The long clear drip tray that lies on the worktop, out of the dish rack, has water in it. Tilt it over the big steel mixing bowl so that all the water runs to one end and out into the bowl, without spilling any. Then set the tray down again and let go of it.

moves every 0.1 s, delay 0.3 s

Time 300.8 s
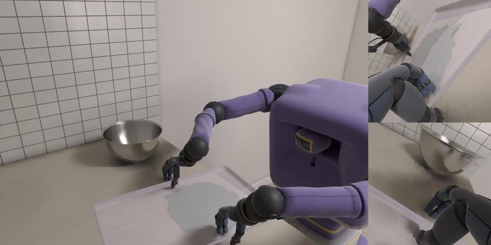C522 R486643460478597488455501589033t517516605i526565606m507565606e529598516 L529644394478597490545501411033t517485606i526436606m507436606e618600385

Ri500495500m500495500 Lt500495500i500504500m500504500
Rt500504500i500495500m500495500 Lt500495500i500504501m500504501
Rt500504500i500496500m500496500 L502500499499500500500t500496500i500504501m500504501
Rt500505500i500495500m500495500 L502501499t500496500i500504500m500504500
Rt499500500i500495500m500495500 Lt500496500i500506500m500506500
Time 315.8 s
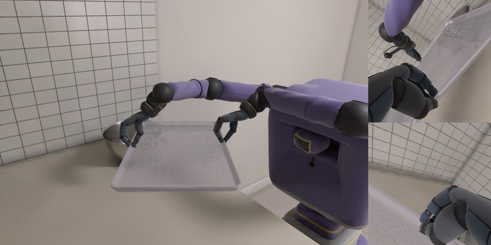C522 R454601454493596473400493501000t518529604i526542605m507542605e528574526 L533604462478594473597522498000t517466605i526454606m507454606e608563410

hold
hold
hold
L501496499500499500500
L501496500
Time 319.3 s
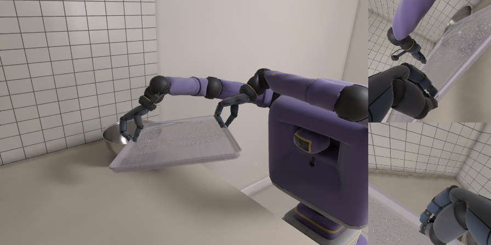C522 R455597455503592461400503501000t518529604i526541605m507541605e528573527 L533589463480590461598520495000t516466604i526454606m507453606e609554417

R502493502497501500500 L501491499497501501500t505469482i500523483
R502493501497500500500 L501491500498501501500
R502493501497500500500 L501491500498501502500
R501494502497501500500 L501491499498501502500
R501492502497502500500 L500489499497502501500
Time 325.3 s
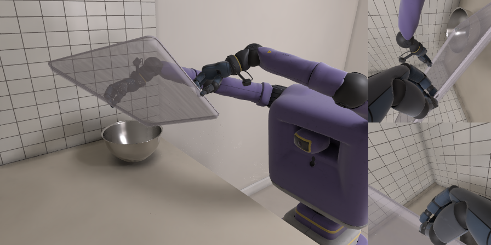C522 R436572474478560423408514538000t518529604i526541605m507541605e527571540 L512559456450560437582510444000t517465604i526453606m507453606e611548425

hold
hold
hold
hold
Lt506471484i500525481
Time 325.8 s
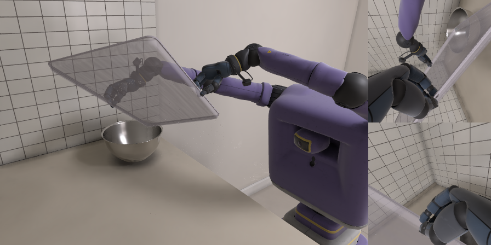C522 R436572474478560423408514538000t518529604i526541605m507541605e527571540 L512559456450560437582510444000t517465604i526453606m507453606e611548425

hold
hold
hold
hold
hold
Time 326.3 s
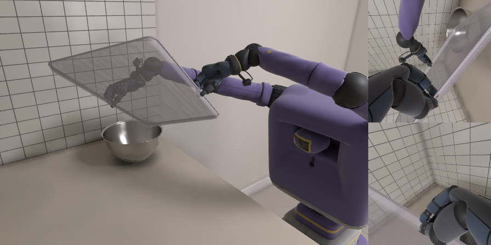C522 R436572474478560423408514538000t518529604i526541605m507541605e527571540 L512559456450560437582510444000t517465604i526453606m507453606e611548425

hold
hold
R503497502498501502500 L502496502498500501500
R503495503495501502500 L502494503496500501500
R503495504 L503494505496500501500
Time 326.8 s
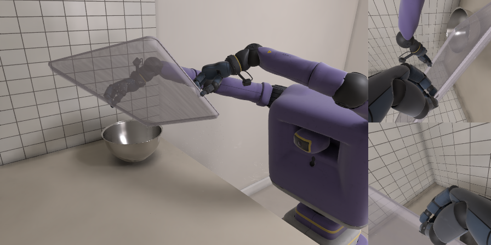C522 R436572474478560423408514538000t518529604i526541605m507541605e527571540 L512559456450560437582510444000t517465604i526453606m507453606e611548425

R503495502497500501500 L503494504
R502496501 L502495502499499501500
hold
L502498500500500501500
hold
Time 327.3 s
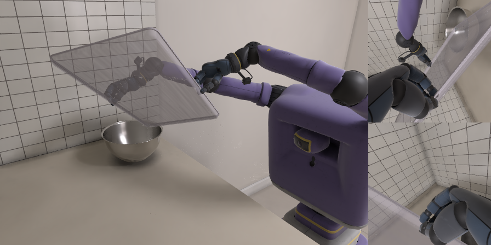C522 R436571475477555420409516537000t518529604i526541605m507541605e527571543 L512557458450556434582508443000t517465605i526453606m507453606e611548427

hold
hold
hold
hold
hold
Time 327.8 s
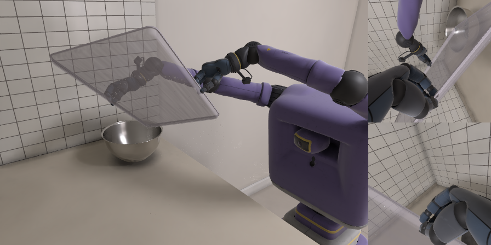C522 R436571475477555420409516537000t518529604i526541605m507541605e527571543 L512557458450556434582507444000t517465605i526453606m507453606e610548428

hold
hold
hold
hold
hold
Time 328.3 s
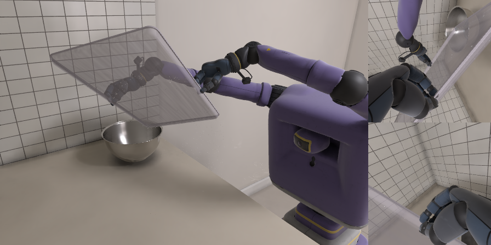C522 R436571475477555420409516537000t518529604i526541605m507541605e527571543 L512557458450556434582507443000t517465605i526453606m507453606e610548428

hold
R503499498501500501500 L502500498501500501500
R503501496502500501500 L503502497503499501500
R506504490504497501500 L507505497505496500500
R510508484507493500500 L513507500507493500500t504471484i500526480m500514492
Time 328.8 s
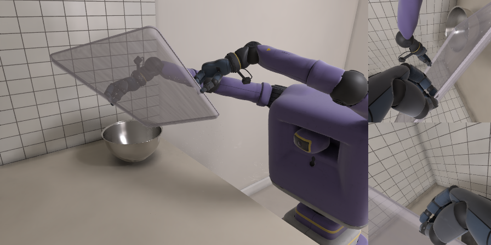C522 R436571475477555420409516538000t518529604i526541605m507541605e527571543 L512558458449556434582508443000t517466605i526453606m507453606e610548427

R516512479510489499500 L520511504510489499500
R520514476512487499500 L525514506512486499500
R523517476513486500500 L526517507514486499500e502498496
R524520477514487501500e500500488 L526521507515486500500e502499494
R523521479514488502500 L524524507515487501500
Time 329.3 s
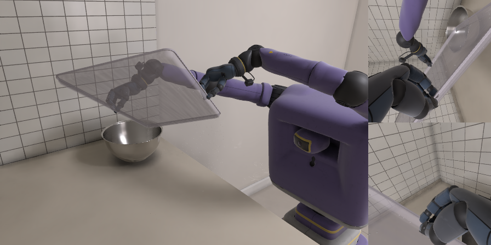C522 R441576468488566426405513528000t518529604i526541605m507541605e527572538 L518563458459565436589513456000t517466605i526453606m507453606e611548425

R520520483514489503500 L521527506515488501500
R516522487514491503500 L516529504514490500500
R512521490513493504500 L511530503513491498500
R509520492512494504500 L508531502512492497500e493516493
R507518494511495503500 L506530501511494497500e495514492
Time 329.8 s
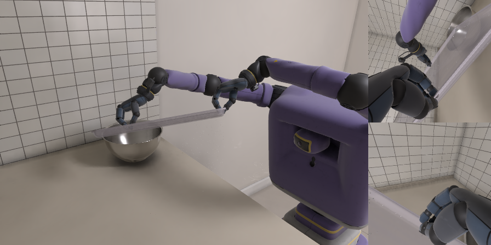C522 R453590457502585447400506507000t518529604i526541605m507541605e527573532 L531579462474582450596521484000t517466605i526453606m507453606e611549419

R505515495509497504500 L504529499510496498500
R503513497508498505500 L502528498509498499500
R502511498507500505500 L501525495508500501500
R502509499506502504500 L501521490506502501500
R503507500505505503500 L502516484505505501500
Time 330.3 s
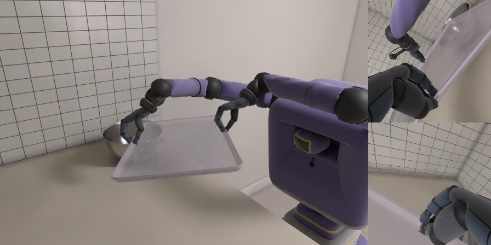C522 R455601454499594465400499500000t518529604i526541605m507541605e527575528 L533597463482592466598518498000t517466605i526454605m507454605e608558414

R504504501504507502500 L503512480503507501500
R505501501502509501500 L504507475502509500500
R507499502500511501500 L504502472501511499500e515506468
R508498503500512500500 L504498468499513498500
R510498503500513499500t502528487i500475479m500485489 L503497466498514497500i500524481m500512493
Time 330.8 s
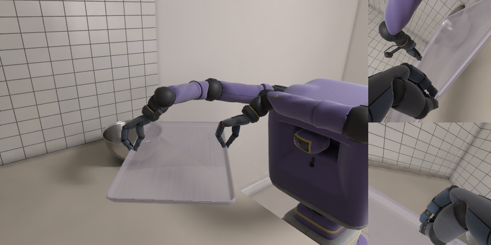C522 R455605454491596474401494511000t518529604i526541605m507541605e528575525 L534606454478595476597520490000t517466605i526455605m507454605e611565400

R511498502499514499500 L502497463499515497500
R512497501499515499500 L501497461499515497500
R514497501499516499500e503494487 L500497460498516497500
R516497501499516499500 L499497459498517497500
R517497501499516499500 L497496459498517498500
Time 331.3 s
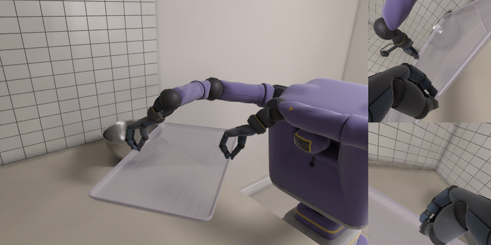C522 R459605456486596477407495536000t518529604i526541605m507541605e528574523 L535607436478596480593514465000t517467605i526455605m507455605e621568384

R517498500499516499500 L496497461498517498500
R518501499499515499500 L495500463497516498500
R519505499500515499500 L495504464497516497500
R519509498500514499500 L494509467497515498500
R519513498499513499500 L494513470497514498500
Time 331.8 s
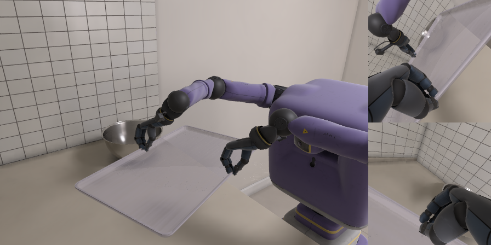C522 R466606456481596480422498563000t518529605i526541605m507541605e530572518 L533607414478596484578508438000t517467605i526455605m507455605e627576376

R517517498499512499500 L494517474498512498500t504469482m500511494
R516520498499510500500 L495519479498511499500
R514523498500508500500 L496523483498509499500
R512525499500507499500e502512489 L497524486498508499500e489511511
R509525500500505500500 L498525492498505500500
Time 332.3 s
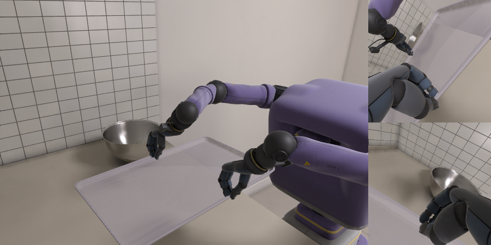C522 R474613455479596484438499578000t517529605i526541605m507541605e531574514 L530615399478597486563503422000t517467605i526455605m507455605e624583377

R507525500500503500500 L500526496498503500500
R504526501 L501526499
R502525501 L501524501
R502523501 L502523502
R502520501 L502521501
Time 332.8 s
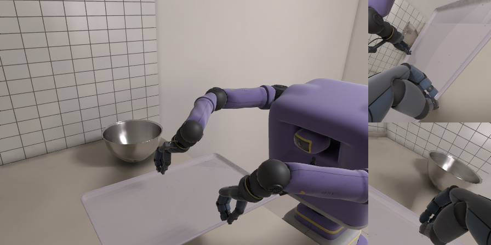C522 R479629454478596486446500584000t517528605i526541605m507541605e531583511 L528631393478596486554500416000t517467605i526455605m507455605e621592380

R502517501 L501517501
R502515501 L502514501
R502509500 L502509501
R502504501 L502505501t504468482i500523482m500510495
R502501501
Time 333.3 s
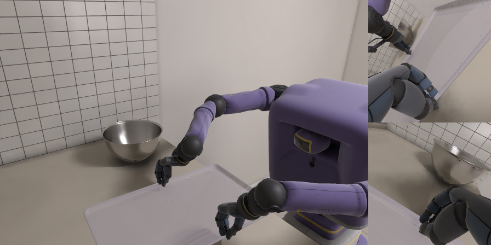C522 R479640455478597486446500584000t517528605i526541605m507541605e530588511 L528642393478596486554500416000t517467605i526455605m507455605e621597381

Re501498496
hold
hold
hold
Rt503527489i500479483m500487492 L501499501500501500500t504470485i500521485m500509496
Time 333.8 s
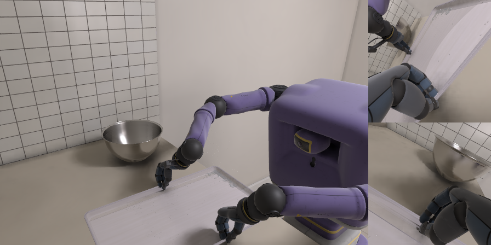C522 R479643455478596486446500584000t517529605i526541605m507541605e530589511 L528644393478596486554500416000t517467605i526455605m507455605e621599381

R501499500500500500500t501513496i500489493m500494496 Lt501486495i500510494m500504498
Rt500499500i500501500m500501500 Lt500501500i500499500m500499500
Rt500497500i500503500m500503500 Lt500502500i500497500m500497500
Rt500496500i500504500m500504500 Lt500504499i500495500m500495500
R501499501t500487500i500517500m500513500 Lt500512500i500486501m500487501
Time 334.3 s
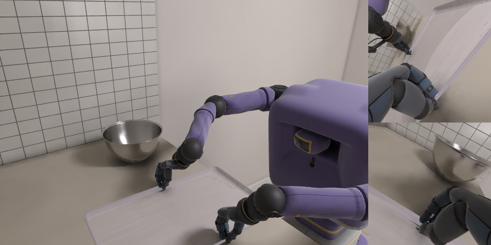C522 R479643455478597486446500584000t518528605i526541605m507541605e530589510 L528644393478597486554500416000t517468606i526455605m507455605e621599381

Rt500481500i500524500m500516501 Lt500517499i500483501m500484501
Rt499481500i500518501m500516501 Lt500513500i500486501m500487501
Rt499485500i500509501m500509501 Lt500506500i500489501
Lt500500501i500493501m500497501
Rt499495500 Li500494501
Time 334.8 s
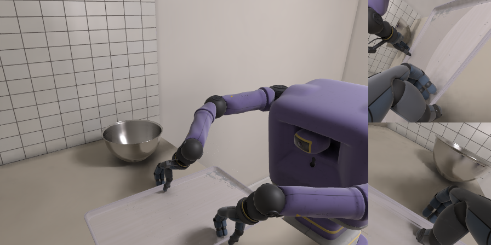C522 R479643454478597486446500584034t518512605i526561606m507561606e530589510 L528644394478597486554500416030t517484605i526438606m507438606e621599381

Rt499502500i500501500m500501500 Lt500499500
Rt500510501
Rt500511501m500502500
Rt500511500m500501500
Rt500510500
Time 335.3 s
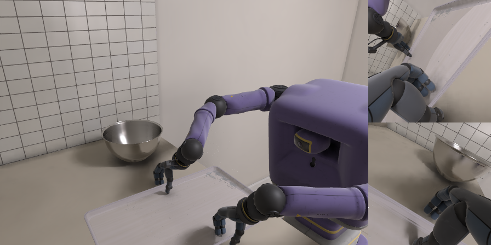C522 R479643454478597486446500584043t516506605i526564607m507564607e530589510 L528644393478597486554500416034t517484606i526434607m507434607e621599381

Rt500508499 Lm500501500
R501498502 L501498501i500497500e497496502
R501495502t500504500 L501495501e497495502
R501487501 L502487501i500498500e499493501
R503477501t500498500 L504477502i500501500
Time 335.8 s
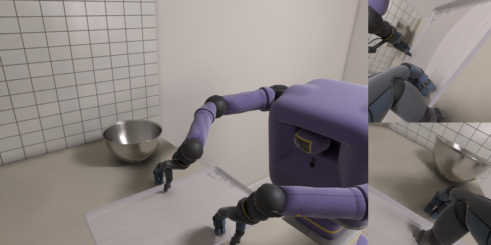C522 R479642454478597486446500584031t517518605i526565607m507565607e530589511 L528644393478597486554500416035t517484606i526434607m507434607e621599381

R504471503t500496500 L506470502
R505468505t500495500i500501500m500501500 L507468503t500503500i500498500m500498500
R507466506t500485500i500513500m500513500 L508466504t500515500i500486500m500486500
R509466507t500477500i500525500m500525500 L511466505t500525499i500474500m500474500
R510467509t500477499i500524500m500524500 L514467506t500523499
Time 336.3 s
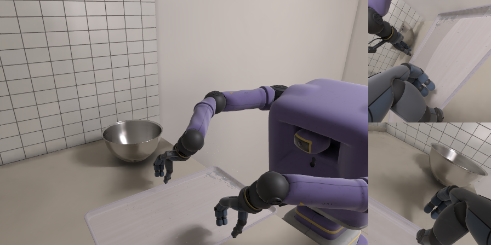C522 R480631456478596486446500584033t517516605i526565607m507565607e530583513 L530633394478596486554500416035t517485606i526434607m507434607e622592379

R511467511t500484498e500482511 L515467506
R513468511t500492498e501480511 L515469507
R513471512e502479511 L516471507
R510479509e503482508 L513479506
R506487506e503487503 L508487504
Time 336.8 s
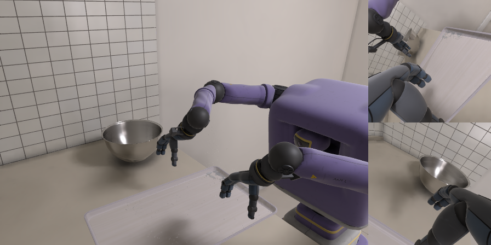C522 R484615460478596486446500584083t517491605i526591607m507591607e529576518 L535617396478596486554500416083t517510604i526409607m507409607e626586375

L504494502
R502497501
hold
hold
hold
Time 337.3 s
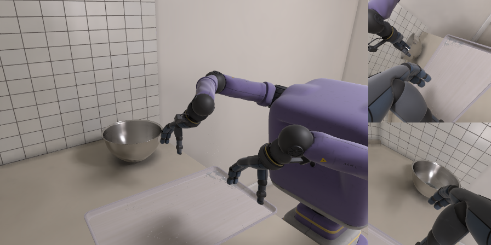C522 R488608463478596486446500584083t517489604i526592607m507592607e530567523 L540609399478596486554500416083t517511604i526408607m507408607e630581373

hold
R501499501
R500500501 L500499501
hold
hold
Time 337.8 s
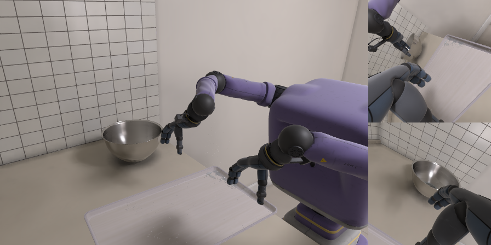C522 R488608463478596486446500584083t517489604i526592607m507592607e530567523 L540609399478597486554500416083t517511604i526408607m507408607e630581373

R501498501
hold
hold
hold
hold
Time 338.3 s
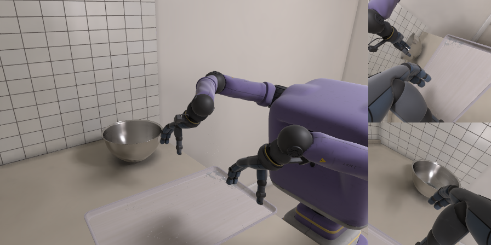C522 R488608463478596486446500584083t517489604i526592607m507592607e530567523 L539609399478597486554500416083t517511604i526408607m507408607e630581373

hold
hold
hold
hold
hold
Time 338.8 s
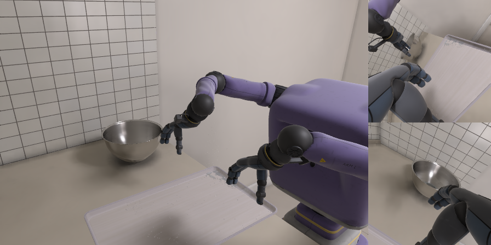C522 R487608463478596486446500584083t517489604i526592607m507592607e530567523 L539609399478597486554500416083t517511604i526408607m507408607e630581373

hold
hold
hold
hold
hold
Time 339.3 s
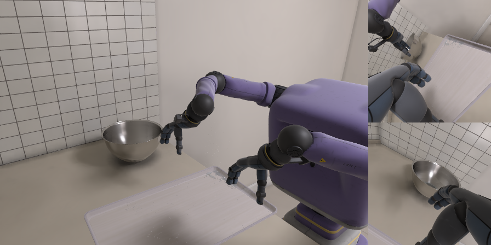C522 R487608463478596486446500584083t517489604i526592607m507592607e530567523 L539609399478597486554500416083t517511604i526408607m507408607e630581373

hold
hold
hold
hold
hold
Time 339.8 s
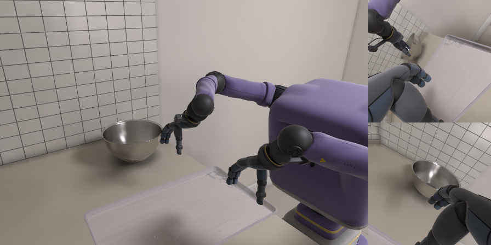C522 R487608463478596486446500584083t517489604i526592607m507592607e530567523 L539609399478597486554500416083t517511604i526408607m507408607e630581373

hold
hold
hold
hold
hold
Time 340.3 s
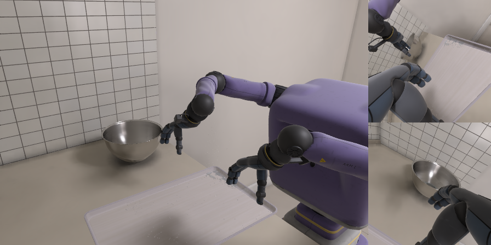C522 R487608463478596486446500584083t517489604i526592607m507592607e530567523 L539609399478597486554500416083t517511604i526408607m507408607e630581373

hold
hold
hold
hold
hold
